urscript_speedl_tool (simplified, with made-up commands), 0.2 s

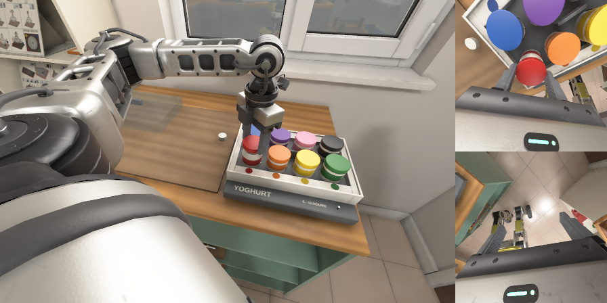R 395 161 -100, 0 100 0, 70 0 -72, 110. L 69 320 351, 0 100 0, 51 0 -86, 57. Base. Head 46 45. Camera 446, 0 71 70, 100 0 0

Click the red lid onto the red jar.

right: speedl(in_tool([0.000, 0.000, 0.000, 0.00, 0.00, 0.00]), a=5)
right: rq_move(0)
left: speedl(in_tool([0.002, 0.000, 0.050, 0.00, 0.00, 0.00]), a=5)
left: rq_move(148)
set_base([0.000, 0.000, 0.00])
set_head([0.00, 0.00])
